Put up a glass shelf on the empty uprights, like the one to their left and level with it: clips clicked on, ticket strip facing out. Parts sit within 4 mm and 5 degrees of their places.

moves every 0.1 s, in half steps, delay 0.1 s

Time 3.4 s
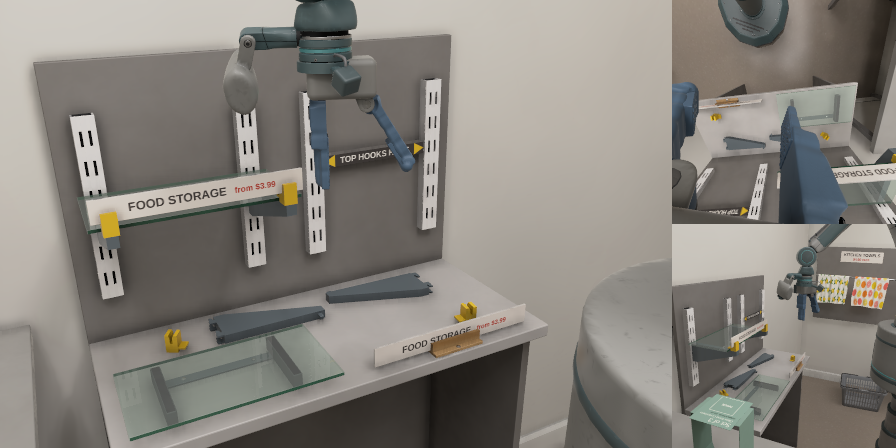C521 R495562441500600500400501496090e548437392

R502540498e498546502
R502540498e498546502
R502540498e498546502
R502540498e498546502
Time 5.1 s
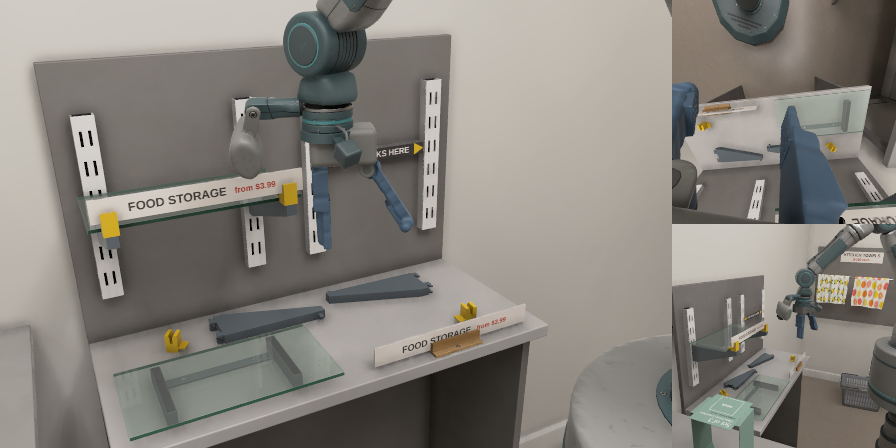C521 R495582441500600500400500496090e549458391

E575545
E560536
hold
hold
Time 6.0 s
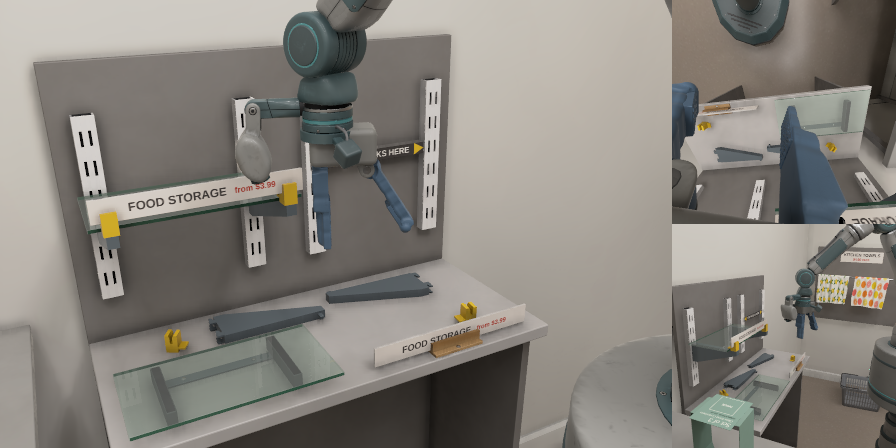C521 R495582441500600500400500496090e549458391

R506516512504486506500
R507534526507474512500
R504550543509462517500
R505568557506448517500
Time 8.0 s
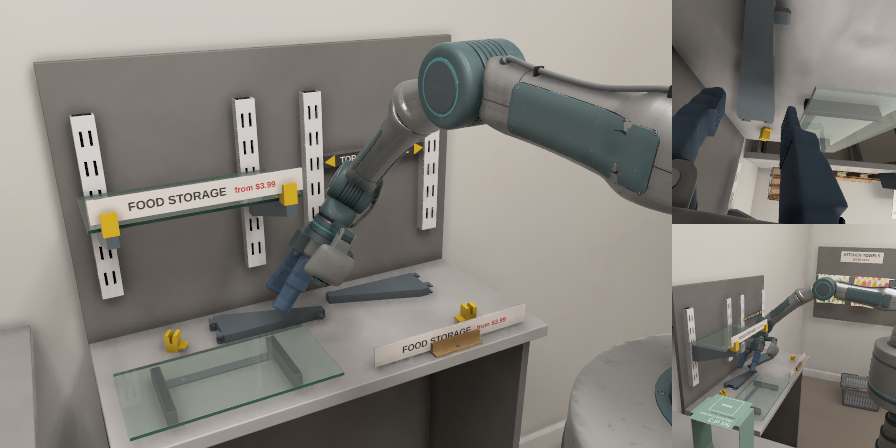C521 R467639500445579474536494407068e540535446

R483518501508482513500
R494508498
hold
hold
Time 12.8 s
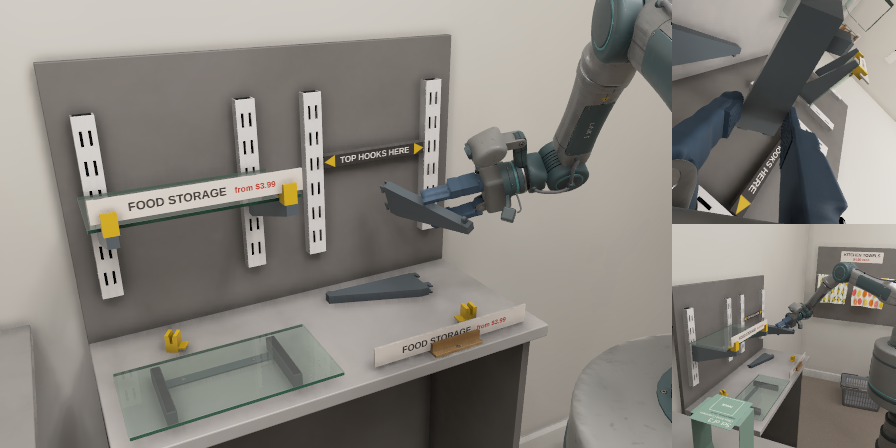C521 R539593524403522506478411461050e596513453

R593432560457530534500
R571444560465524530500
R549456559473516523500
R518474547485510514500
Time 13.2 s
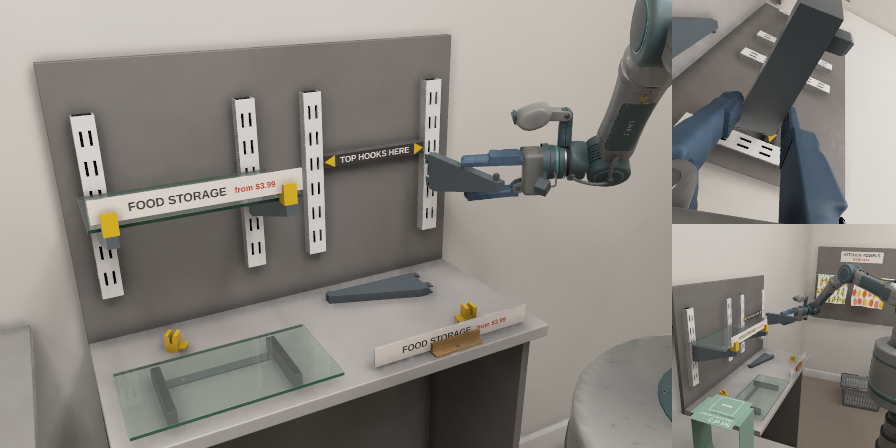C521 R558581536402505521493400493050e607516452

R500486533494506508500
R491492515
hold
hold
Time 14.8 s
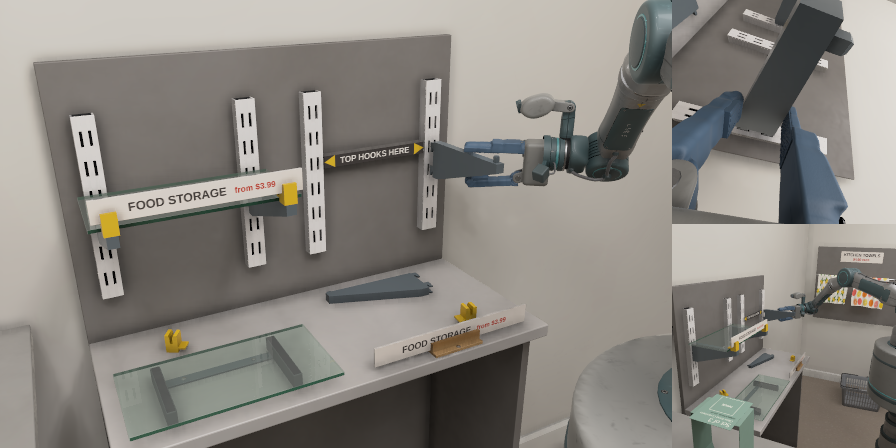C521 R559578544403501525499400500050e607521454

R492494508
R492496508
R492496508
R494498508
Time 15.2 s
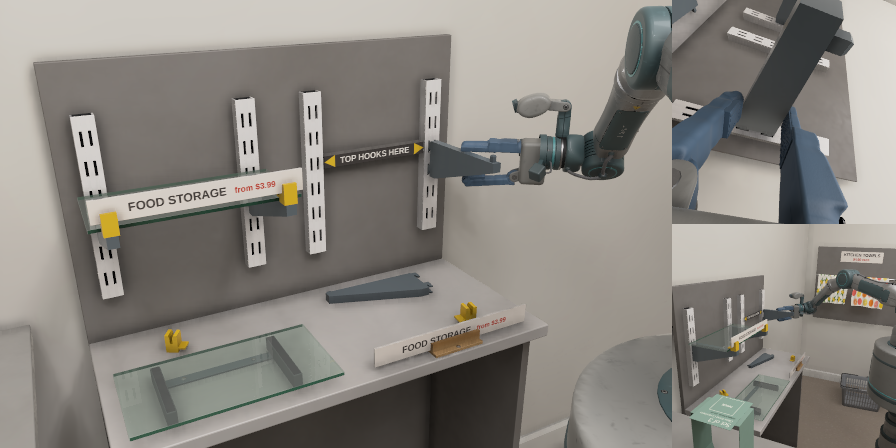C521 R558578547403501525499400499050e606523454

R494496508
R494496508
R492496510
R497496497
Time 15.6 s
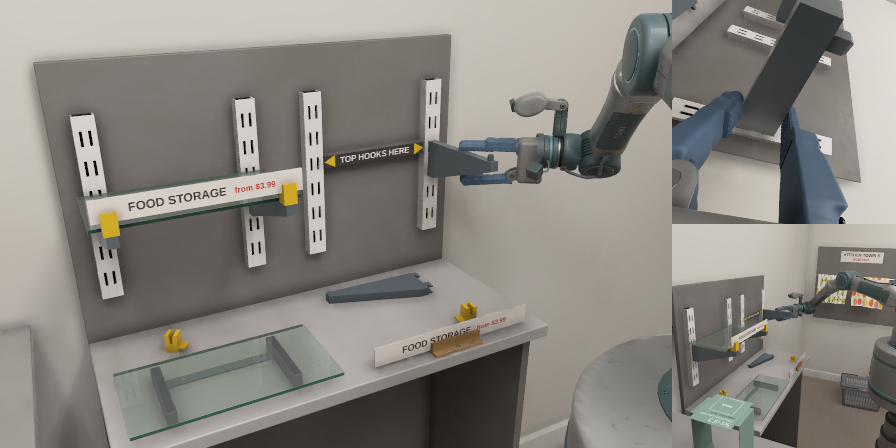C521 R558578548403501524499400500050e606525455

hold
hold
hold
hold
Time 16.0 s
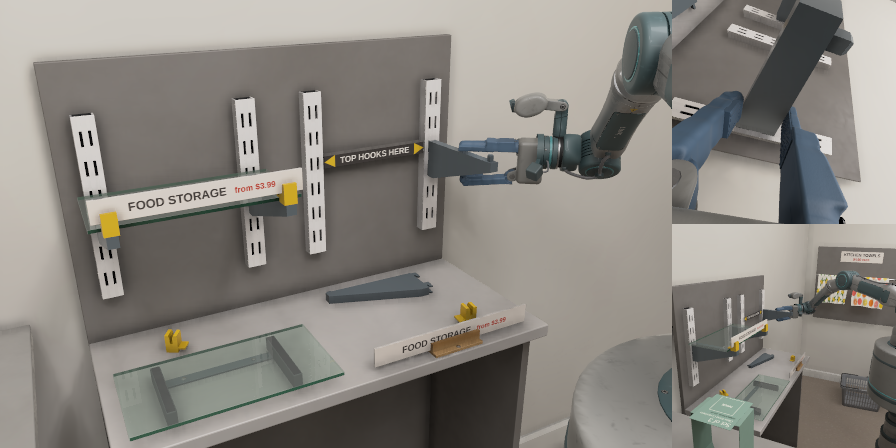C521 R558578548403501525499400500050e606524454

hold
R497502497
R497508497
R499514496
R499514498
hold
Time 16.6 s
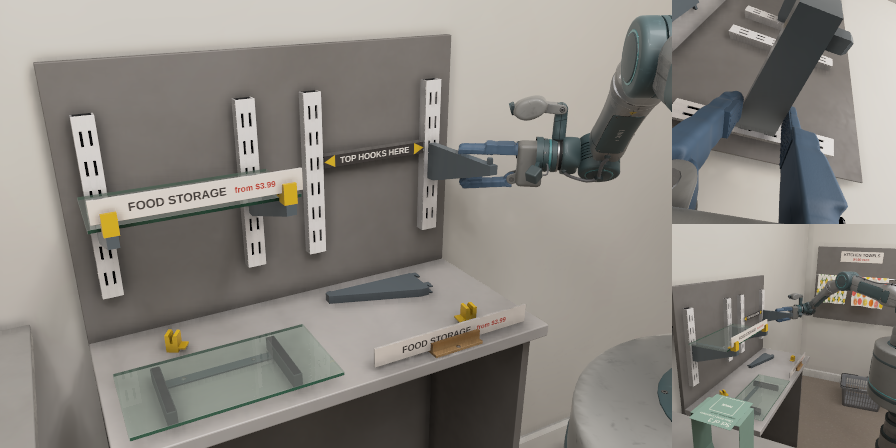C521 R558580548403501525499400500050e606526455

hold
R497498497
hold
hold
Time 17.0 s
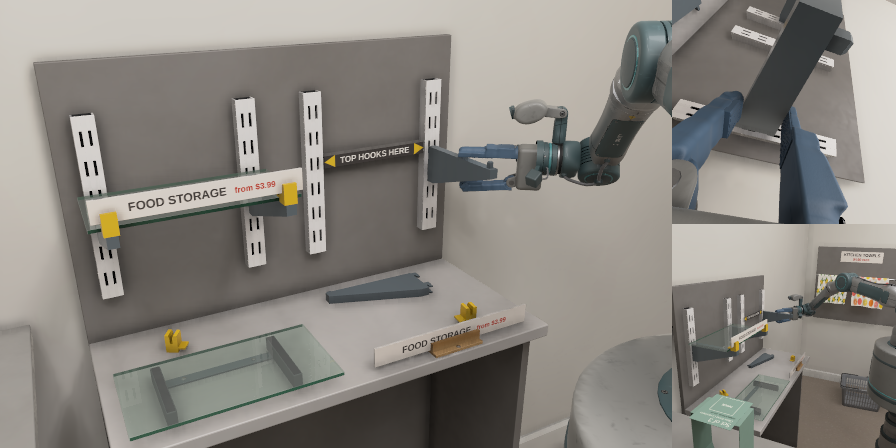C521 R558581548403500525500400499050e606527455

R498500499500500500517
hold
hold
hold
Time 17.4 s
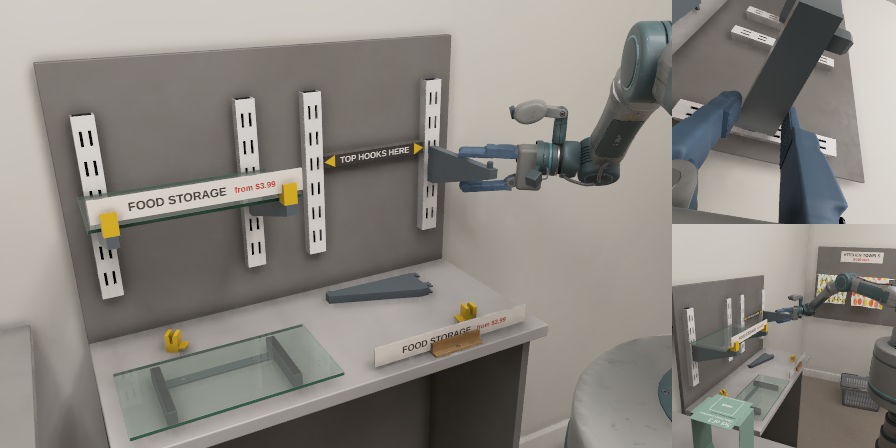C521 R558581548403500525500400499068e606527455

R499500496
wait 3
R511496493
R524492490
R546490486
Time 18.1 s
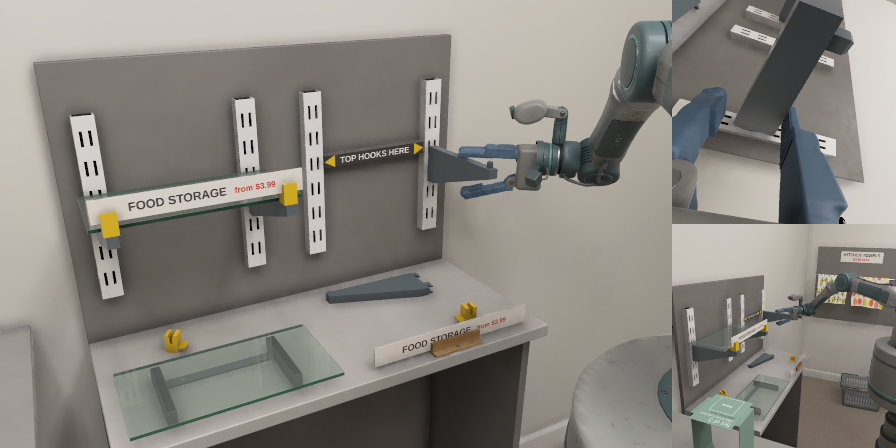C521 R558581548403500525500400499067e606527455

R557490479499498498505
R559490464497496488500
R552488447496492476500
R554480420495486462500
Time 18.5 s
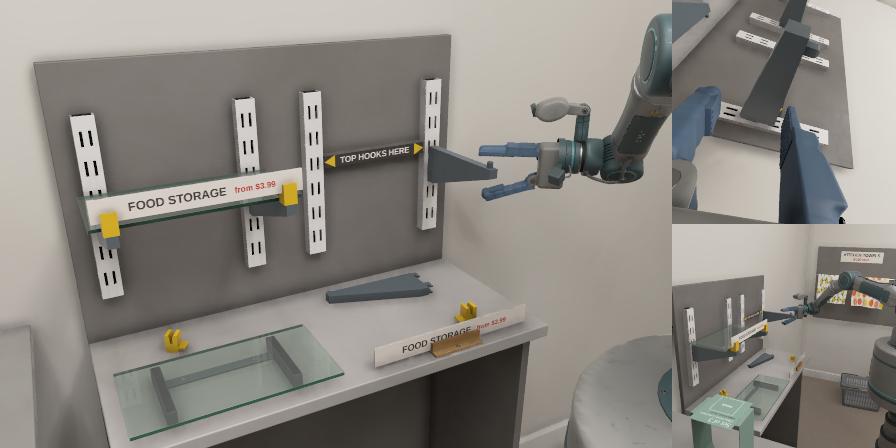C521 R570580543403505523495400501073e613519452

R558480398493480452500
R552482387496478450500
R535494388499476449500
R506510398509472452500
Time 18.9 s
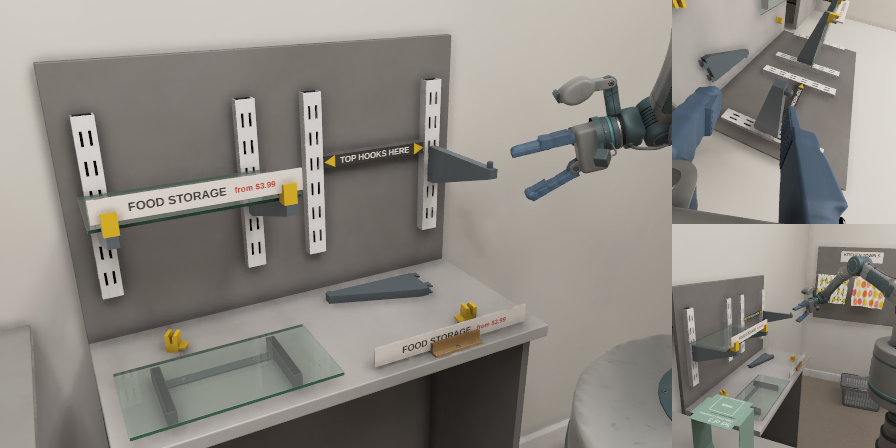C521 R580577526406531513469405502073e616502444

R479522410519466454500
R452534424528460459500
R433540435534454464500
R418546448539450469500
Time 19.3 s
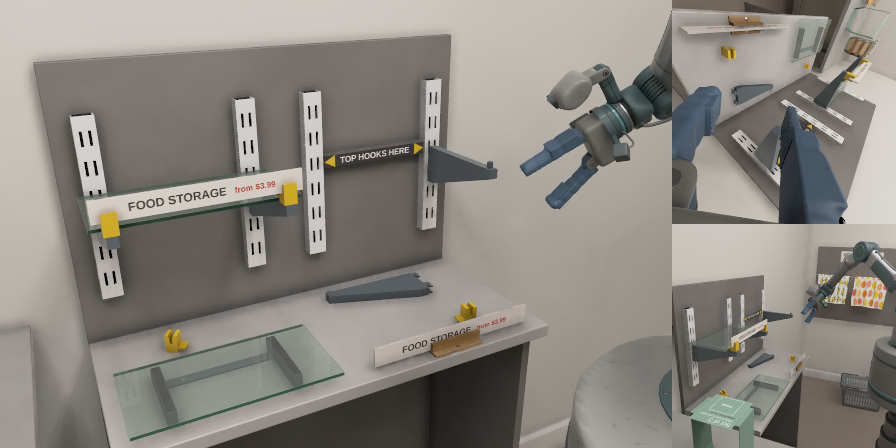C521 R578581508418558501443420482073e610485436

R413548455542450473500
R409550461542450477500
R411550465539448479500
R414552473536446481500
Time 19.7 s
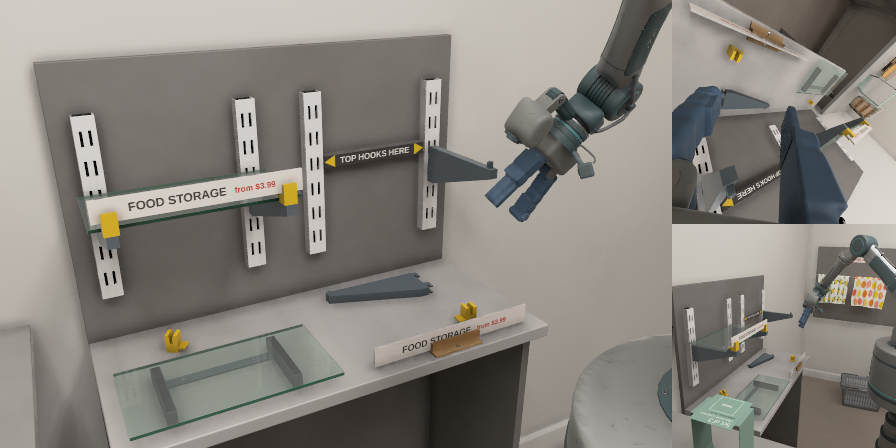C521 R561591499432573494443441442073e597480434

R418556480533446482500
R422560493532444480500
R424564506530444480500
R426570528525446477500
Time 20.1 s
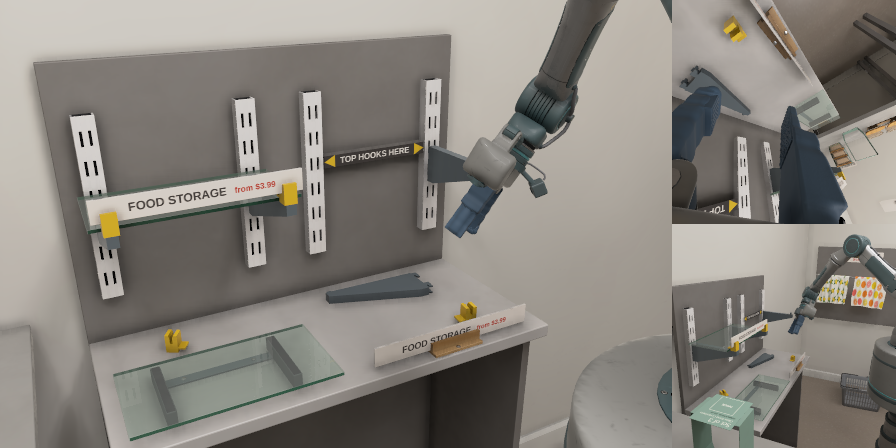C521 R545603496445583489465465413073e583482436

R427578547521448475500
R434582568518456471500
R445584579516466470500
R455584585516476466500
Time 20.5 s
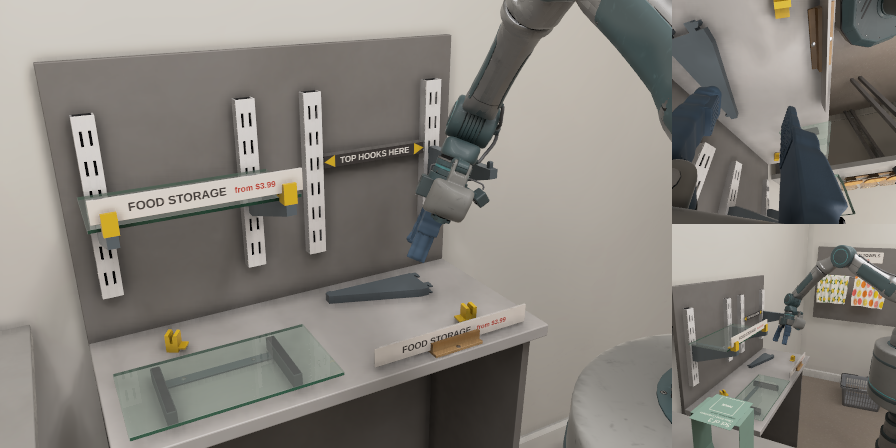C521 R530618505466593485496483402072e568497444

R460584586518480465500
R464580580520486466500
R471570567519490471500
R482552545516494479500
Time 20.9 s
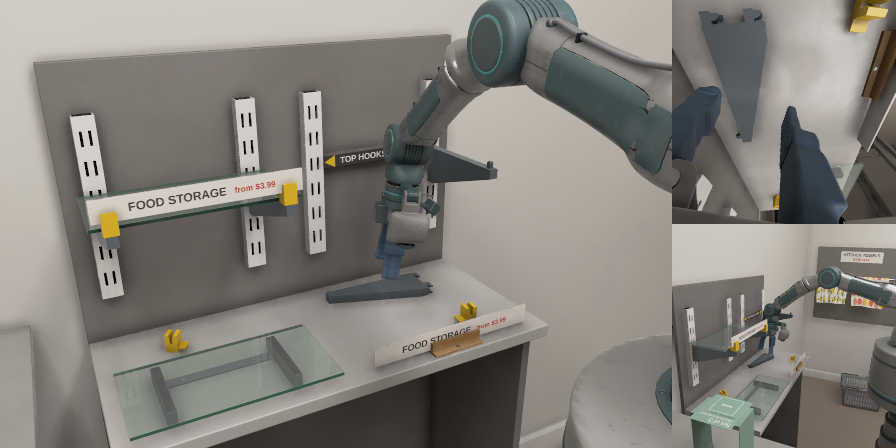C521 R521635522490599492509493401073e554522450

R492534523511498489500
R501516508
hold
R504498500502500500500
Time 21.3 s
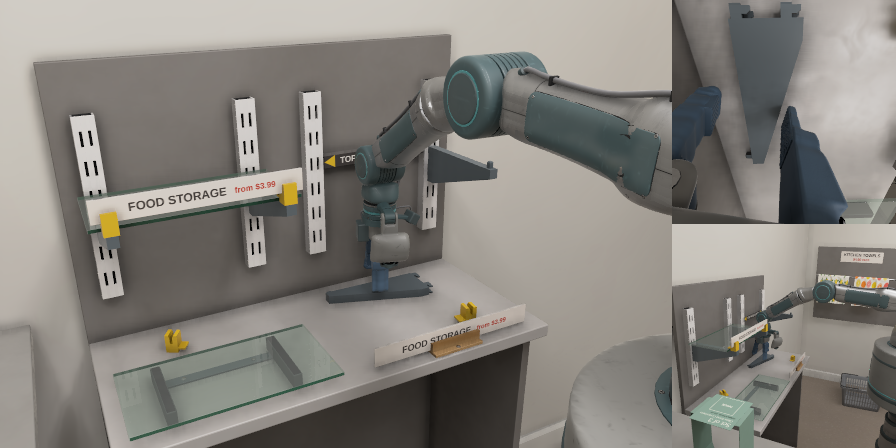C521 R518644529501600499512499401073e549535450

R502496498
hold
hold
R504508498
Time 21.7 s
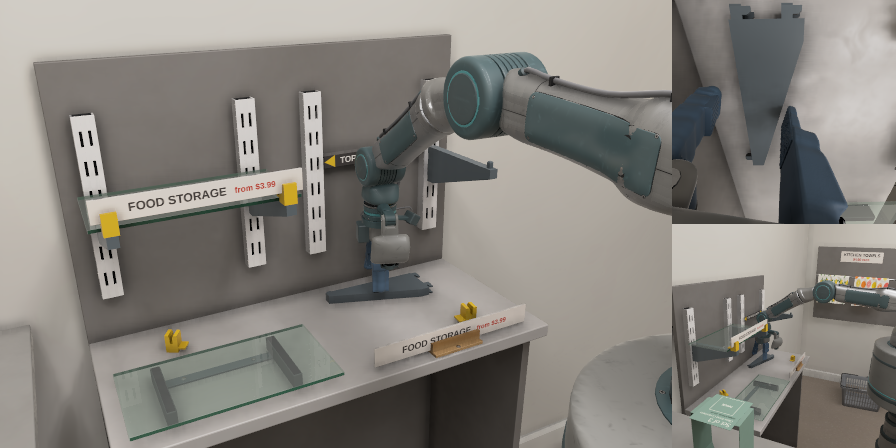C521 R518644529501600500512500401073e549535450

R504520500502502500500
R504528500
R502522502
R502514498
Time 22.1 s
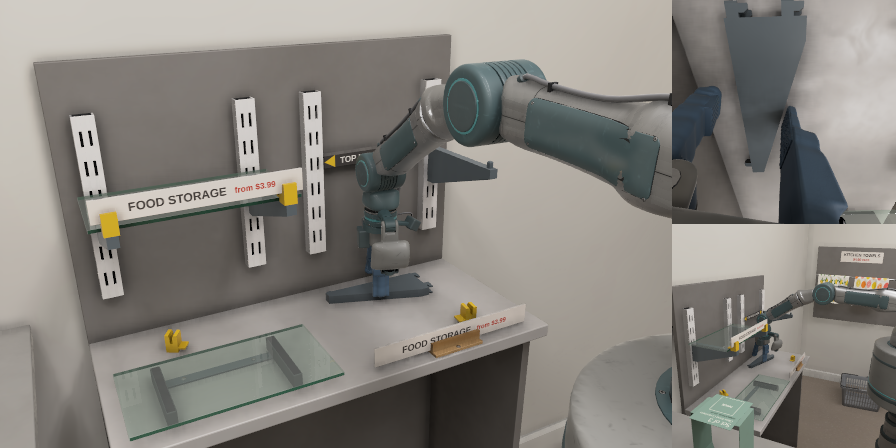C521 R518648529501600501511501401073e549538451

hold
hold
R502496498500500500460
R502498498500500500460
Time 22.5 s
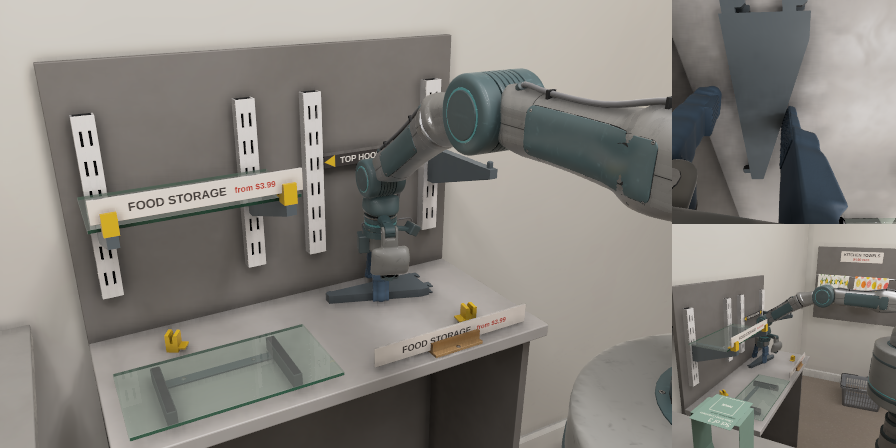C521 R518650530501600501511501401073e549541451

R502498496500500500460
R502496496500500500460
R502496496500500500490
R502496498500500500490
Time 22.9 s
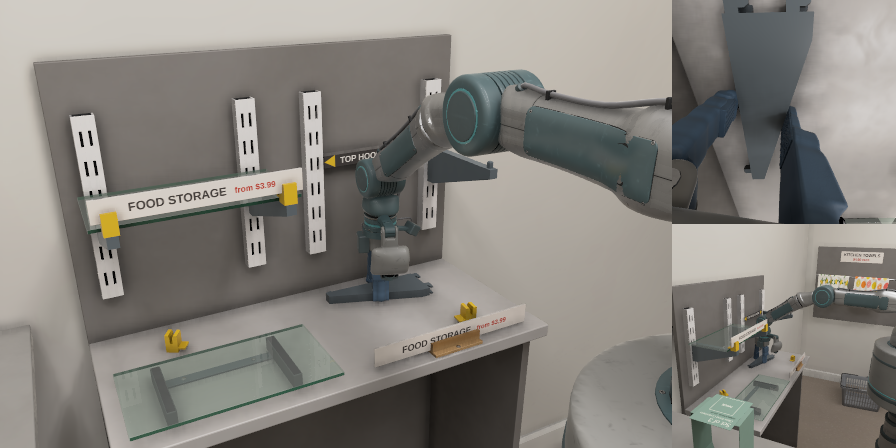C521 R518650530501600500511500401056e549541451

R502496496502500500490
hold
hold
R502496498500500500500
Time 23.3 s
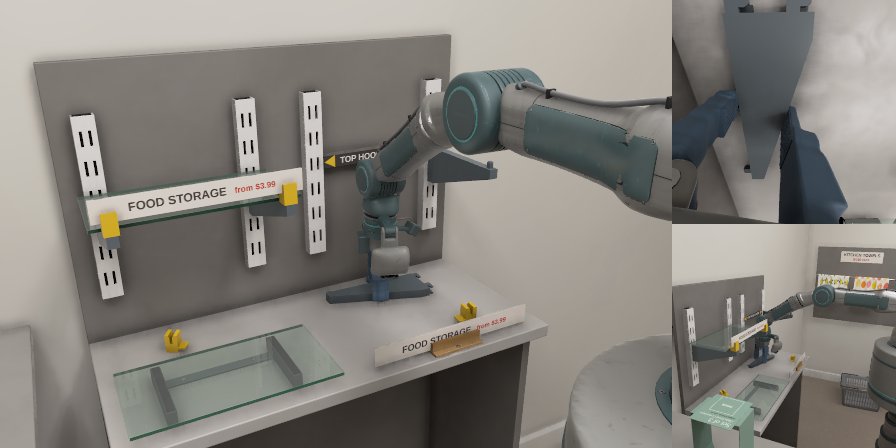C521 R518650530501600501511501401056e549540451

hold
hold
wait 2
R504496498
R506496499
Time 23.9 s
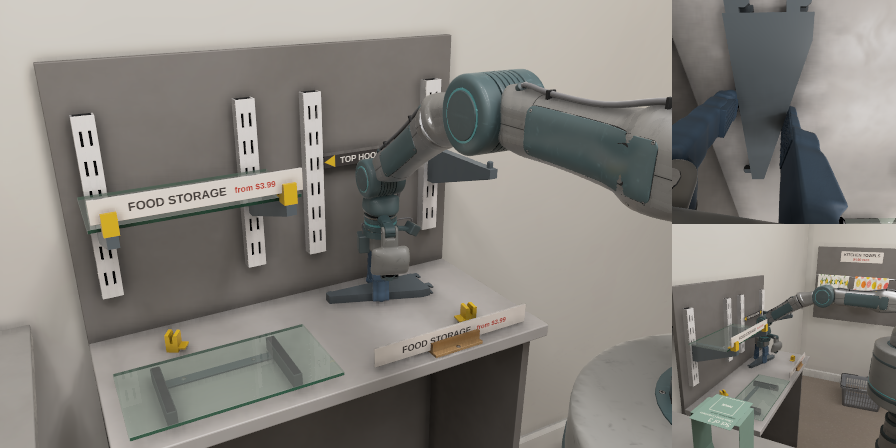C521 R518650530501600501511501401056e549541451

hold
hold
hold
R505490494500498500500
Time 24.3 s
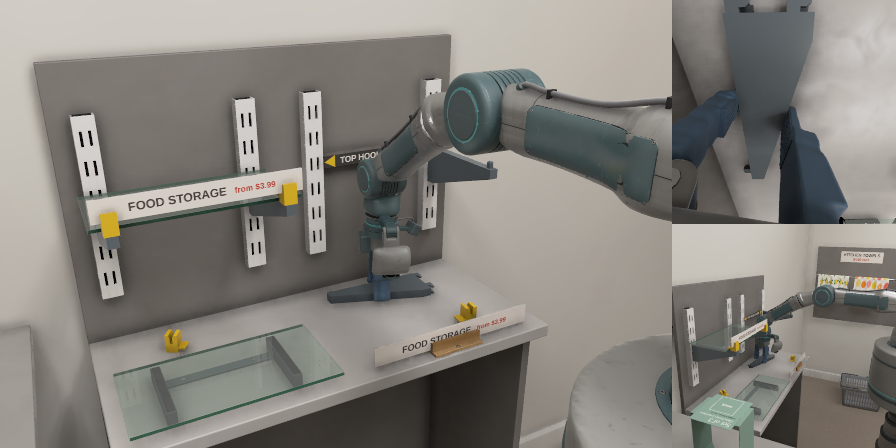C521 R519650530501600501511501401056e549541451

R511486493500494500500
R525486491500488500500
R538490489500480500500
R543492486500480500500
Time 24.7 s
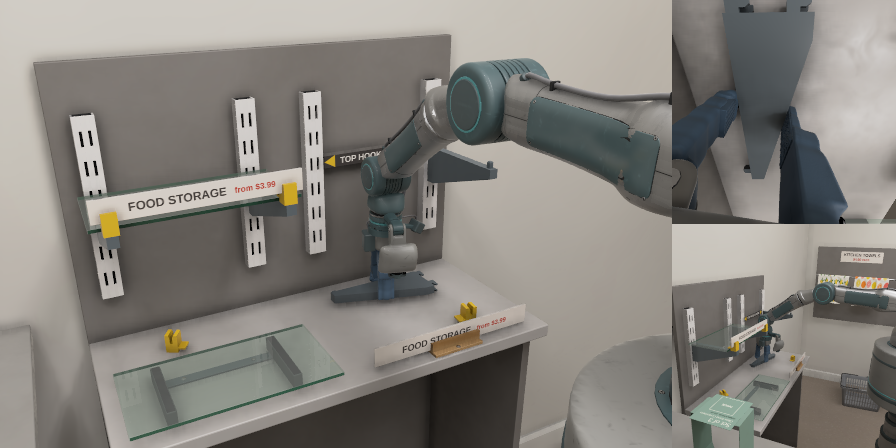C521 R522649529501600500517500401056e550537451

R537494487500482500500
R527500488500488500500
R515504491500492500515
R508504494500496500500
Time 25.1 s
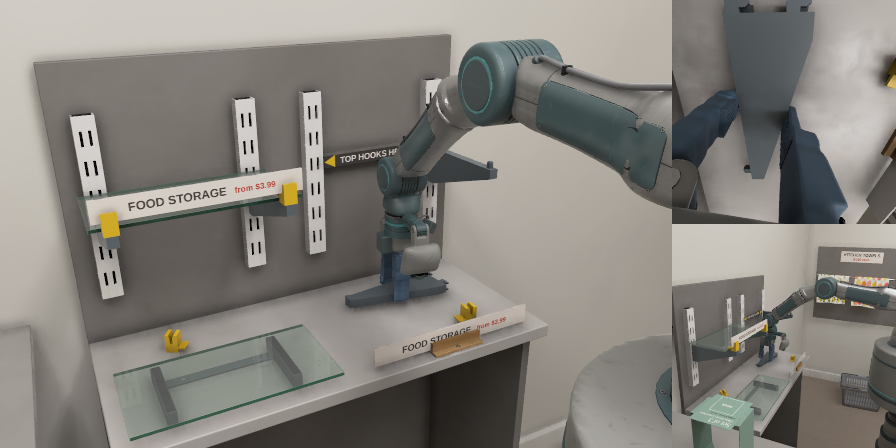C521 R528649527500600500528500404056e553531452

hold
hold
hold
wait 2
R502490494
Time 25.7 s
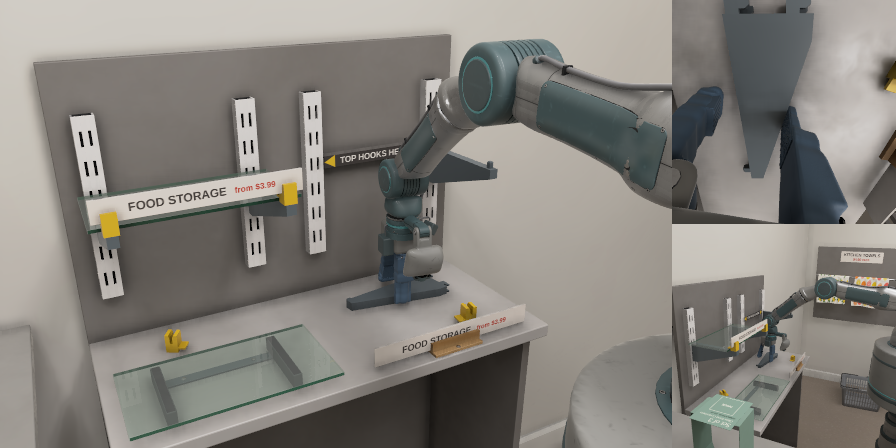C521 R528650526500600500529500404071e554531452

R502486492501500498497
R504482493500500492500
R504486495499500481500
R503486497502500467500
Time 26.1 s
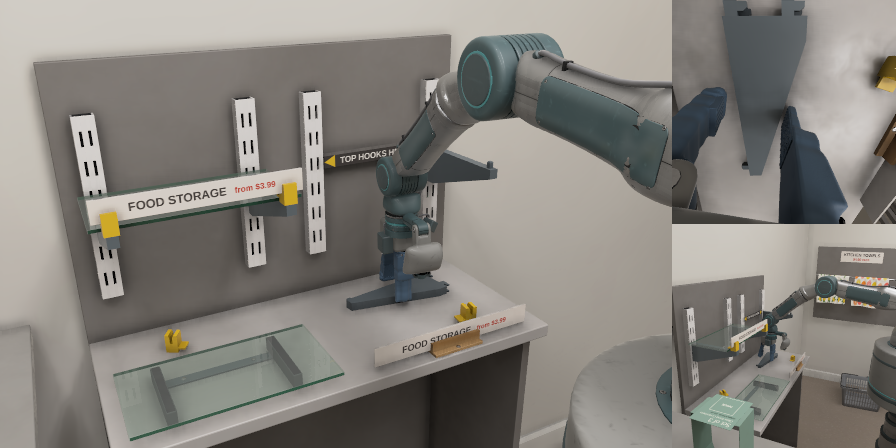C521 R529648526504600500529499404068e553530451

R505488497506500454500
R509488498515498444500
R509488499520496441500
R508490500523496446500
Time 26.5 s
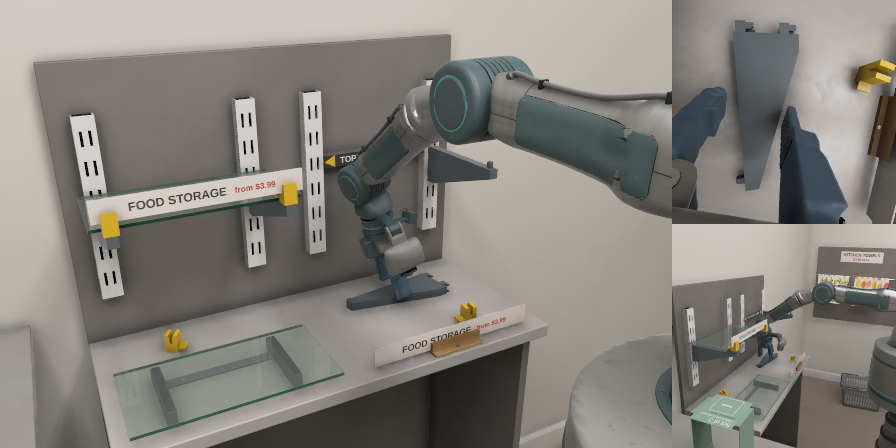C521 R529646526535593506528495404068e544536448

R508492501522498452500
R506494500517500466500
R505496497513500479500
R505494497507500490500
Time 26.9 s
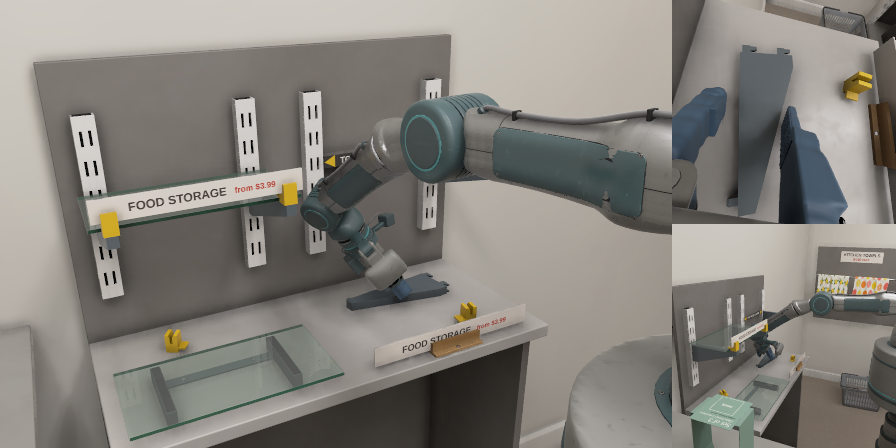C521 R530644526560578518528500404068e534548443

hold
hold
hold
R501502498
R498508499498502499500
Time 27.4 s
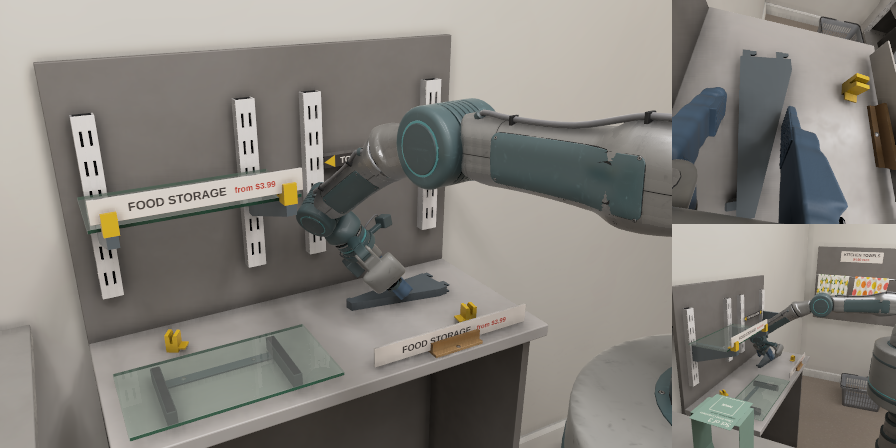C521 R530644526562576519528501404068e533549443

R498512499
R501512498
R502506499
hold
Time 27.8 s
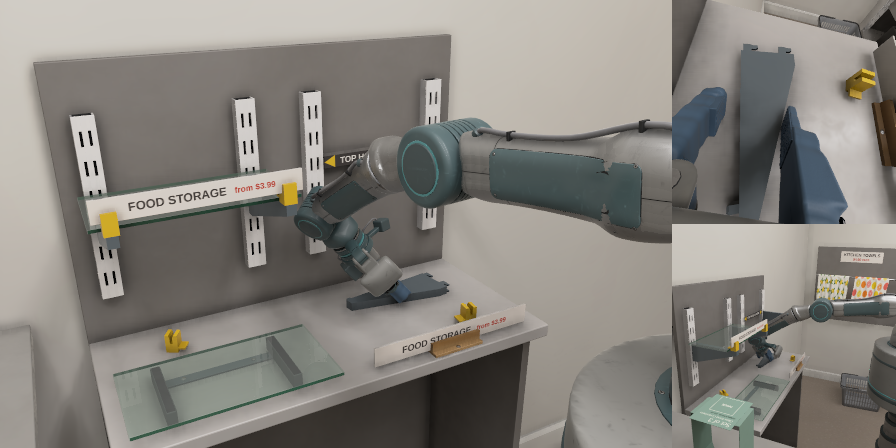C521 R530647527563576518527500404068e534555442

hold
R503496497500500500460
R503496497500500500460
R504496495500500500460
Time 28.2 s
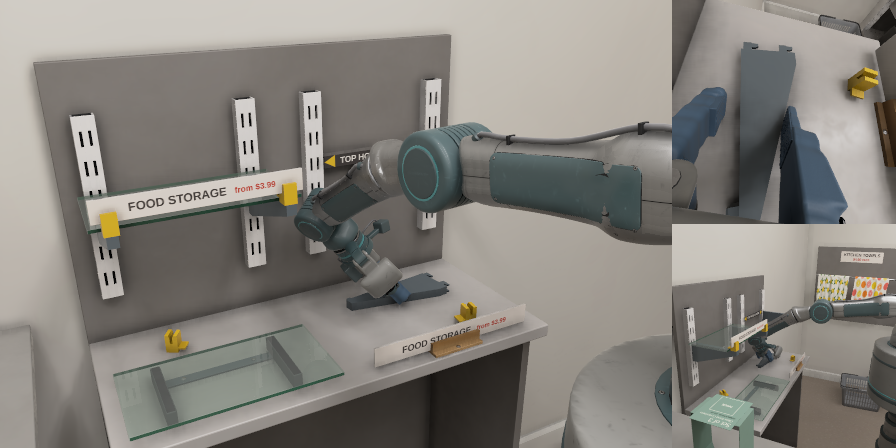C521 R530647527563576518528500404067e534557442

R504496495502500501460
R504496495502500501490
R503496497500500500490
R503496497500500500490
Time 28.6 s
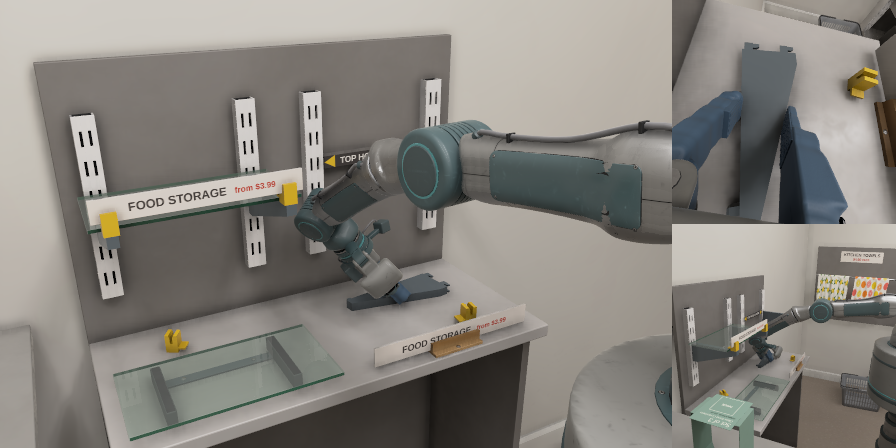C521 R530647527562576518528500404051e534556442

hold
hold
hold
hold
R501484502502498501500
